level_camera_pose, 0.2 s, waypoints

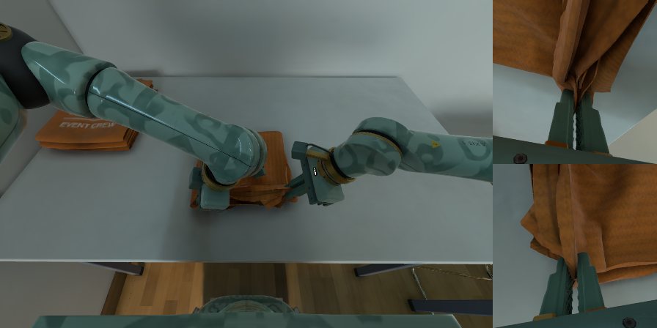R 104 411 213, -46 88 9, -6 -13 99, 7. L -104 410 198, -43 90 9, 5 12 -99, 5. Base. Head 0 54. Camera 480, 0 81 58, 100 0 0
R526603303454588509494487599007 L474602300457590509505512401005 B500500500 E500500

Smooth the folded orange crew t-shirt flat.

R526596309454588511494485599005 L473596305457589511505515401000
